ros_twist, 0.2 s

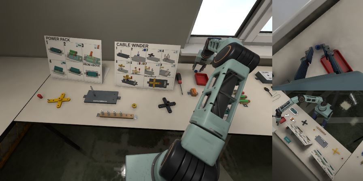R 696 -405 843, 34 -21 -92, -52 -86 0, 40. Base. Camera -2 130 1428, 65 -4 -76, -6 -100 0

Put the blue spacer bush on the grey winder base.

twist: {linear: {x: 0.022, y: -0.014, z: -0.052}, angular: {x: 0.00, y: 0.00, z: 0.00}}
gripper: {position: 0.040}
cmd_vel: {linear: {x: 0.000, y: 0.000}, angular: {z: 0.00}}
